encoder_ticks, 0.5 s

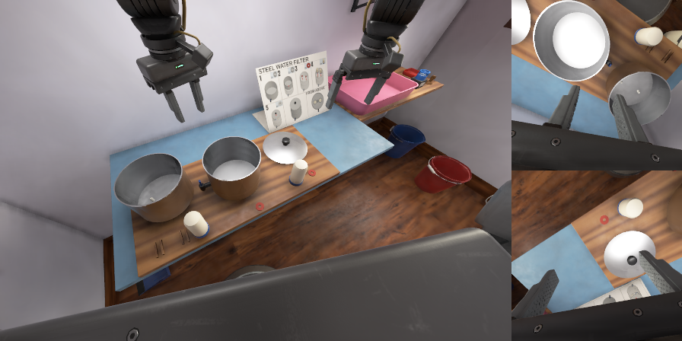R joints 141 37 -134 100 -75 36 143, 508 -356 335, 0 0 -100, 0 100 0, 110. L joints 145 2 -133 97 -44 50 -141, 501 75 362, 0 0 -100, -57 82 0, 46. Torso joints 721. Base. Camera 122 -13 607, 58 -11 -81, -19 -98 0
3649,2467,523,3186,1198,2461,3671,110,3697,2070,535,3147,1552,2619,446,46,721,0,0,2048

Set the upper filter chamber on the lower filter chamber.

3648,2467,523,3186,1199,2460,3671,110,3638,2184,642,3264,1418,2506,1027,30,721,0,0,2048
